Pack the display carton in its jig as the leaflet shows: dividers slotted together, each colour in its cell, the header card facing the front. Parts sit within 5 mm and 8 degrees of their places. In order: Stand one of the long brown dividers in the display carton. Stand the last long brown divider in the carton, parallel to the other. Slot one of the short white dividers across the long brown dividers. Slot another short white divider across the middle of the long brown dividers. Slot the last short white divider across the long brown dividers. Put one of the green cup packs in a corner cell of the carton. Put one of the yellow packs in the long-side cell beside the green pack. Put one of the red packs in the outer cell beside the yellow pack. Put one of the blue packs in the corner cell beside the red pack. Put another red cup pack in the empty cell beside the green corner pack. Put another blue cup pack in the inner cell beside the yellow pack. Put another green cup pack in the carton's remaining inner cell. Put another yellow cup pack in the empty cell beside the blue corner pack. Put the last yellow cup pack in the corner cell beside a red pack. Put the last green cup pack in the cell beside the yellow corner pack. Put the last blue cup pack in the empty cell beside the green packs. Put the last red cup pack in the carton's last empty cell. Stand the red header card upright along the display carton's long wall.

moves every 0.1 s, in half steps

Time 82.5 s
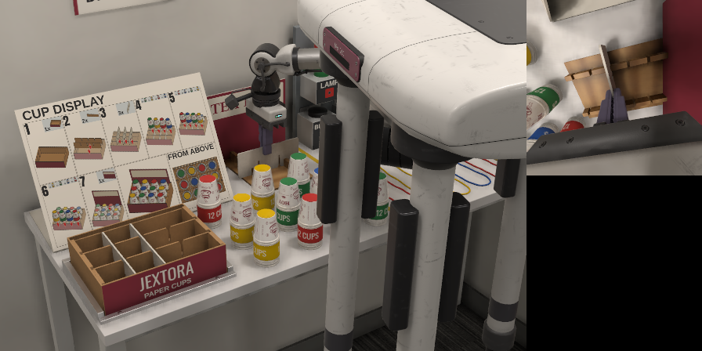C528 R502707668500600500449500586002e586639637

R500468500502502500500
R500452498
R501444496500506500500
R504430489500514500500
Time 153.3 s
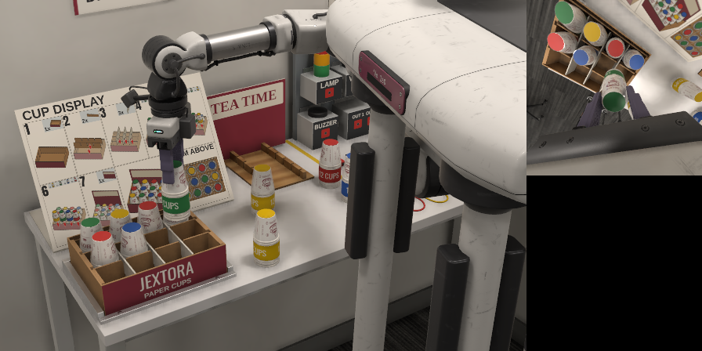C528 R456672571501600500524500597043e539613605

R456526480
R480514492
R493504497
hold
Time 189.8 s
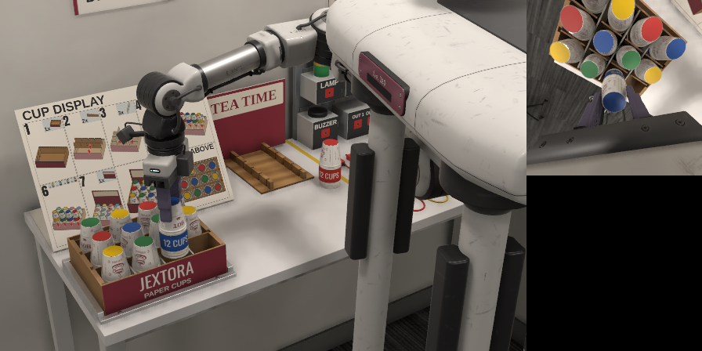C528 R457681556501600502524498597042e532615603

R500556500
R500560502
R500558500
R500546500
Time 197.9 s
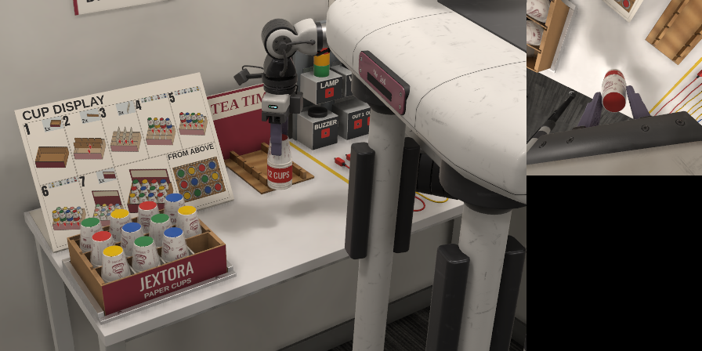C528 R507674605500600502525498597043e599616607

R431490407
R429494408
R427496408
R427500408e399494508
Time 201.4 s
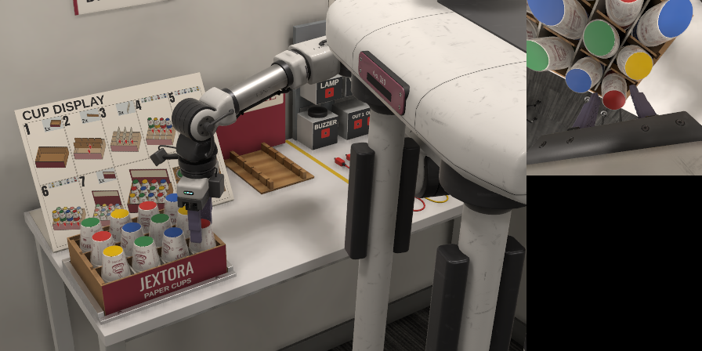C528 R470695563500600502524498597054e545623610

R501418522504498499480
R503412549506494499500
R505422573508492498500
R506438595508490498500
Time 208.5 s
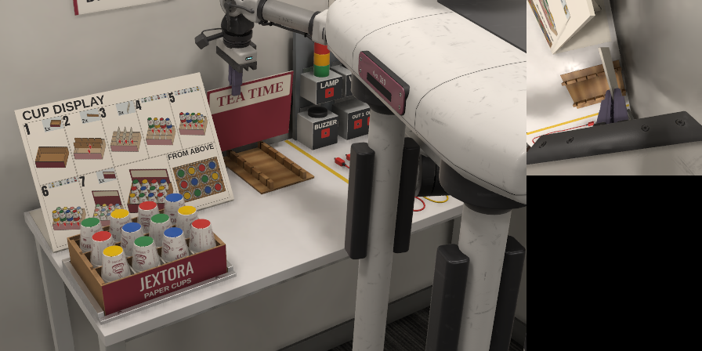C528 R485671678493599512449486585002e556626613

R543484449
R558480431498500499500
R567478418
R567476408496500499500
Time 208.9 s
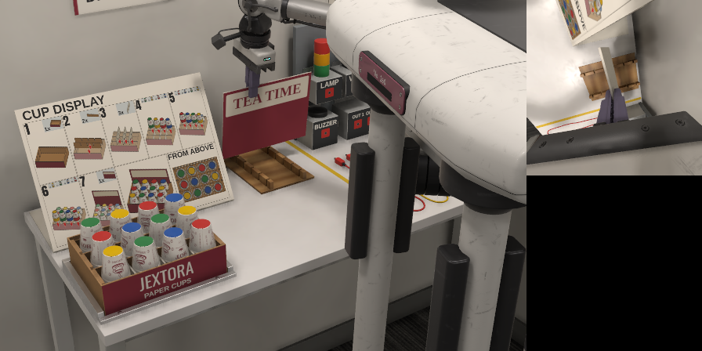C528 R496668663494599512449487585002e575622613

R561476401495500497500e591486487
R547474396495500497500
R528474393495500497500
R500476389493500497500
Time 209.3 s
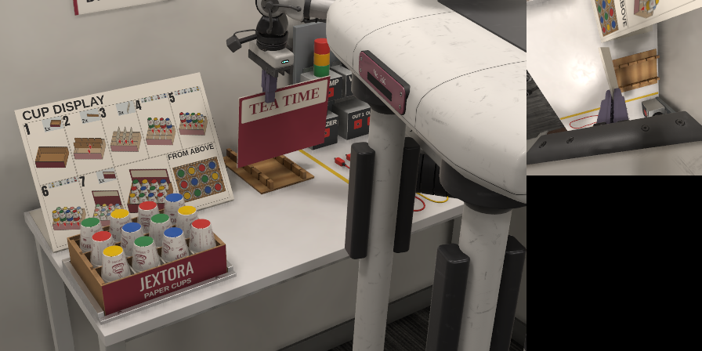C528 R504663643495599510449489585002e591619610

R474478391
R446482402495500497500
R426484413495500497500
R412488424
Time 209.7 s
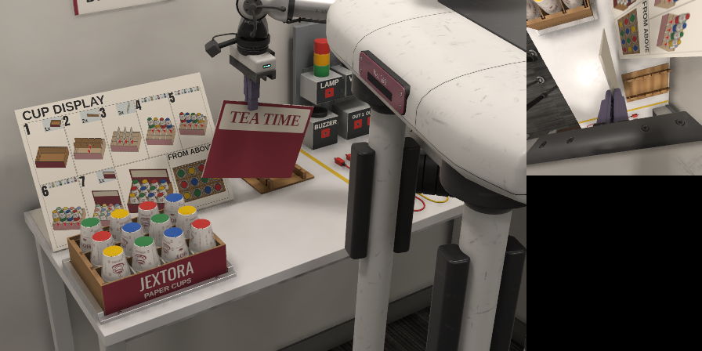C528 R492659624497600507449493586002e585614610

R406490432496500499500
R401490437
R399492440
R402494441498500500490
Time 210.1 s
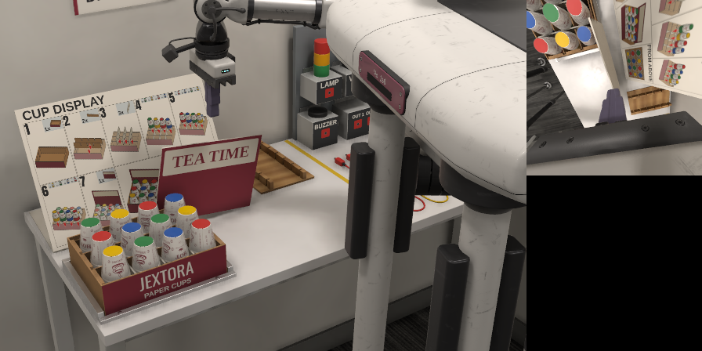C528 R475657613498600505449494586000e565611610

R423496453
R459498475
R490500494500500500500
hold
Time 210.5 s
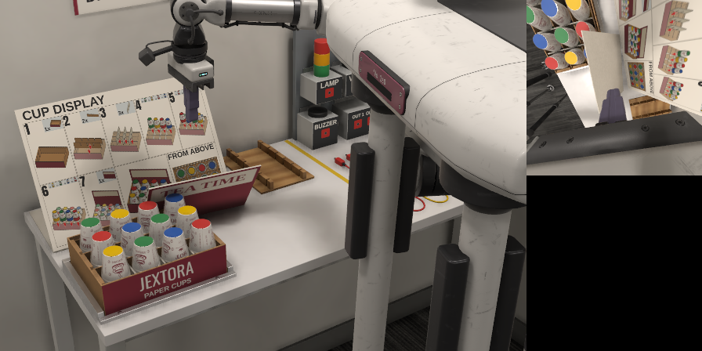C528 R465657607498600504449495586000e555611609

hold
hold
R498506492505502503534
R498512484510502506500
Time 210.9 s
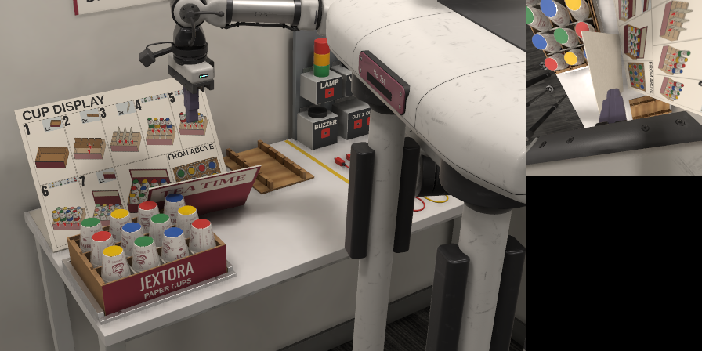C528 R465657607497600505449494586000e555611609

R497524472517504510500
R498532464522506513500e511506504
R495538454526508516500e504518507
R494540450529508518500e495512503
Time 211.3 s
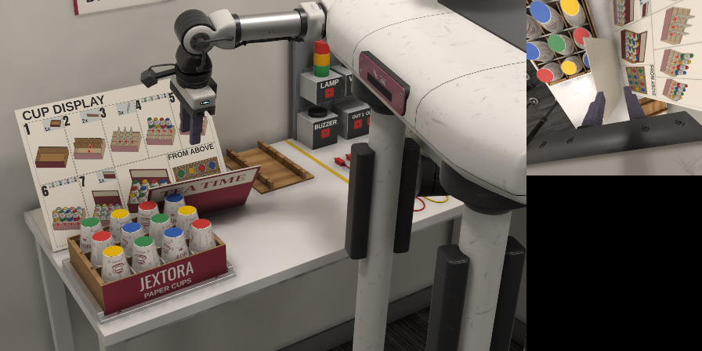C528 R464664599489597523455475586034e557612609

R496542450531508517500e485506499
R496540450532508515500e471516501
R497538451530508515500e463518499
R496536456528508514500
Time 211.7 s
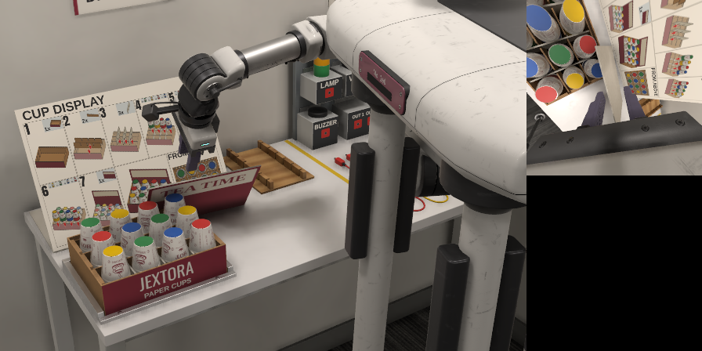C528 R463673589480588544464452580034e552614609

R498528467521506511500
R498516476514504507500
R499508488
hold
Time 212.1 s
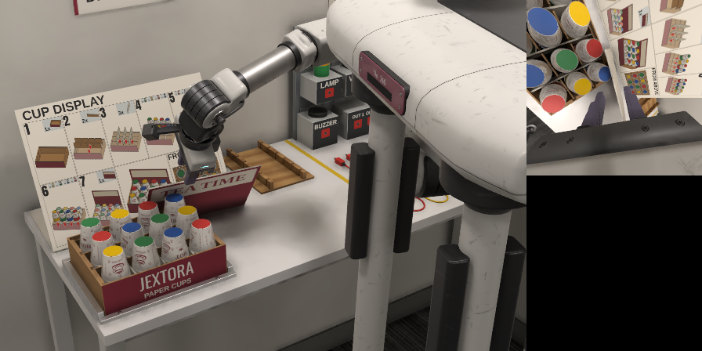C528 R462675585478582552468443576034e546613608

R500500500500500500500
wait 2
R505512511
R508526525501500498500
R507542537
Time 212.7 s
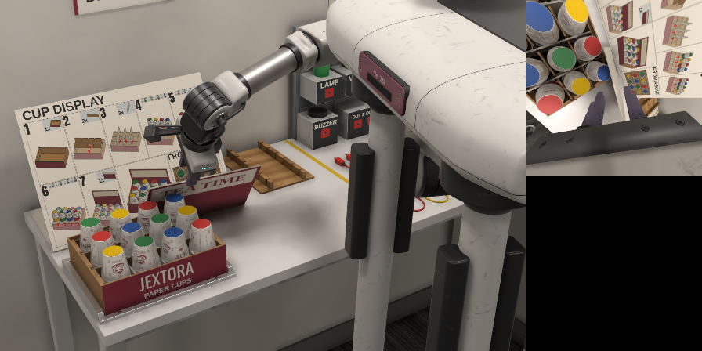C528 R463677586478582553468443576034e548614608

R501550541
R498548535
R494538526
R495520514
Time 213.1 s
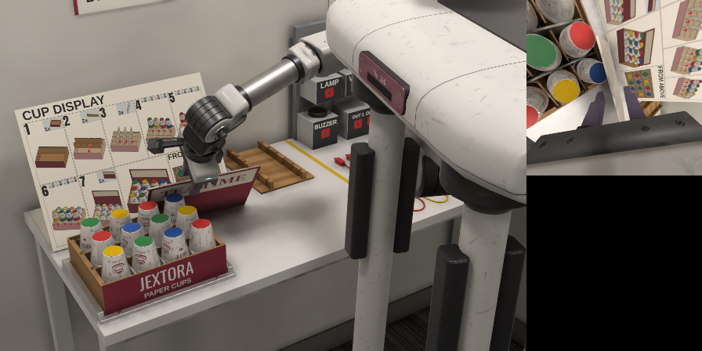C528 R463687594479582553468443575034e549619610

R497508505
hold
R500500500500500500466
hold
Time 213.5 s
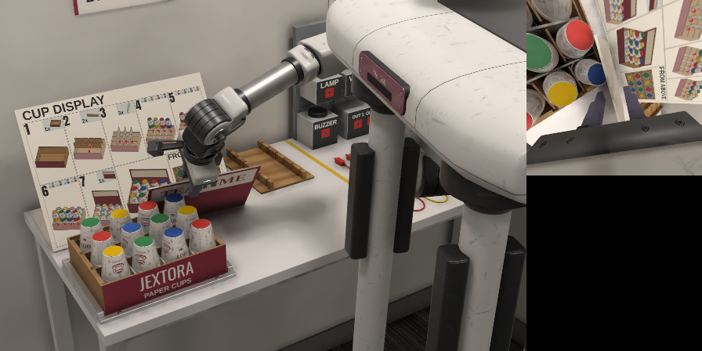C528 R463688595479582553468443575034e549620610

hold
hold
hold
hold
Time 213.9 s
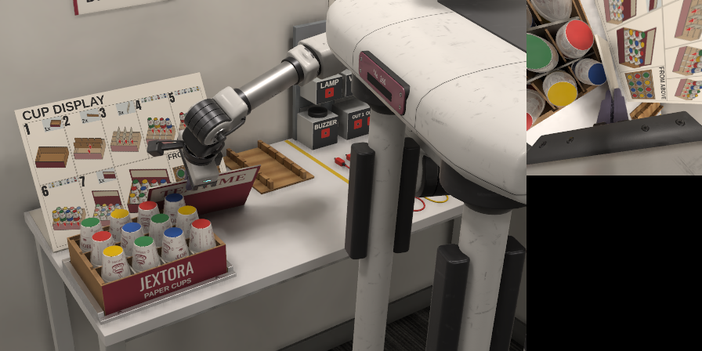C528 R463688595479582553468443575002e549620610

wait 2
R500486500
R500470500
R498456499
R496450499498502499500
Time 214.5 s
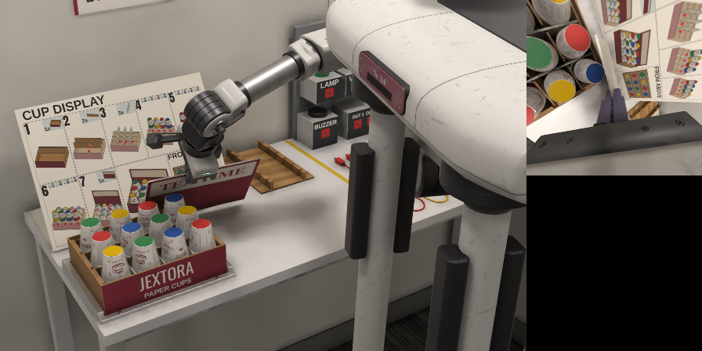C528 R463683595479582553467443576002e550617610

R486440495491500496500
R473434492486500493500
R456430486479496491500
R439432484472494488500
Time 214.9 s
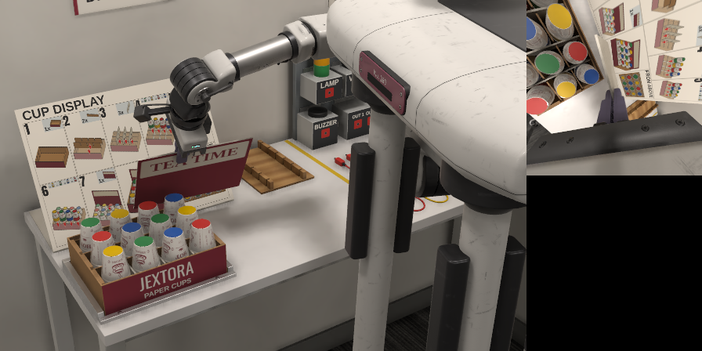C528 R458670593482588545465452580002e548613608

R427442478470494485500
R420456474467494483500
R416472466469492483500
R413482463470492485500
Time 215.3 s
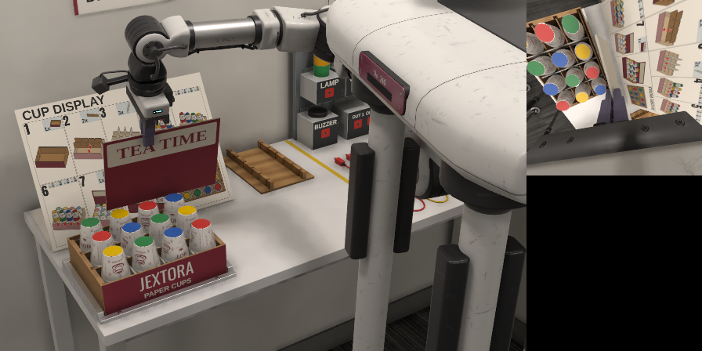C528 R444661589490596525458473587002e532614602

R417490460472490486500
R425492460474490488500
R443496468481492490500
R461498476488494493500
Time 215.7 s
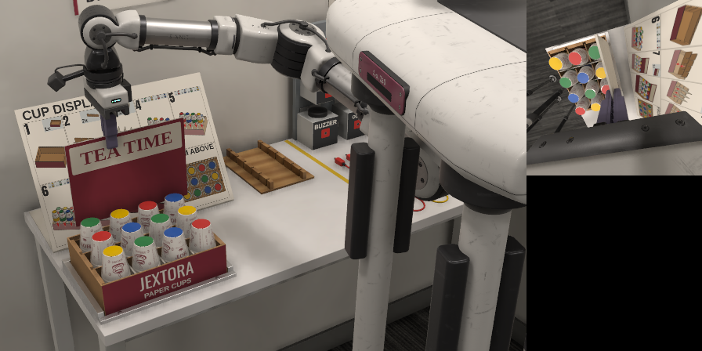C528 R427659580499600504450496586002e515617592

R481498488
R493498496498500499500
hold
hold
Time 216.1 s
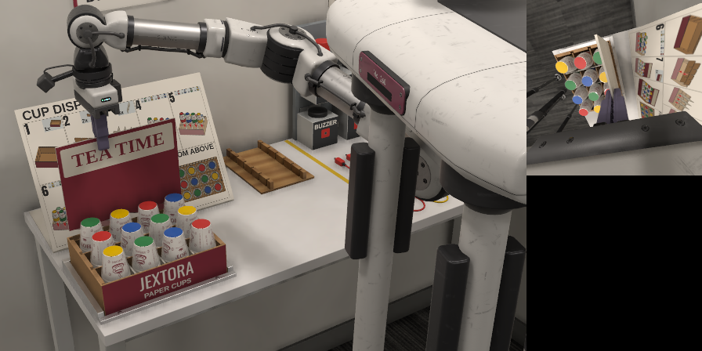C528 R425658579501600501449500586002e511618589

hold
R502514501500498502500
R503526503
R501528506
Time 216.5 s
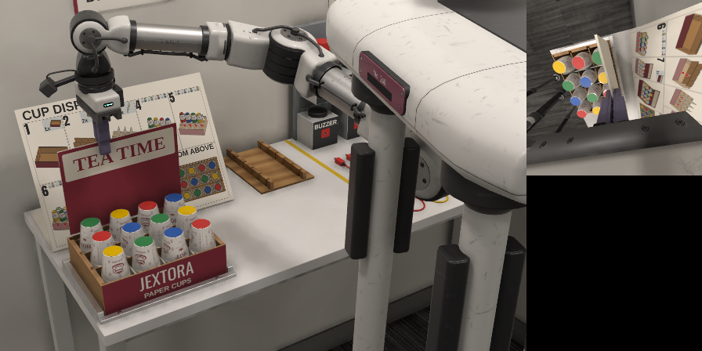C528 R425662579500600502448499586002e512619591

R497520505498500500500
R497514503
R497512505
R499522502
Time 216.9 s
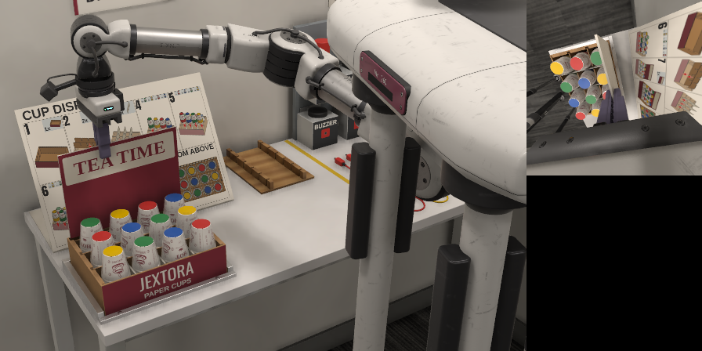C528 R425663580500600501448500586002e512621591

R498532500
R500550500
R500568500
R499588502
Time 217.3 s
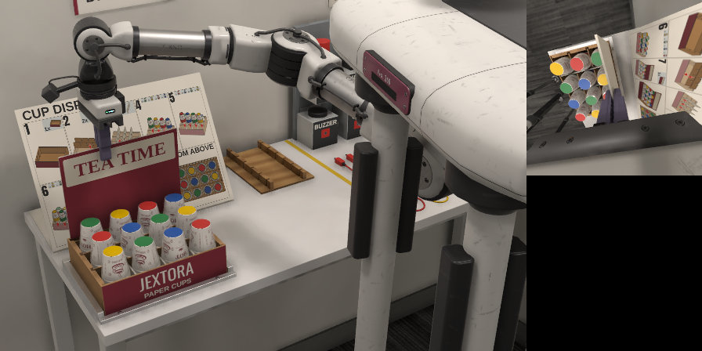C528 R425664579499600502448498586002e513621592

R495508503500500498500
hold
R499446496501500504500
hold
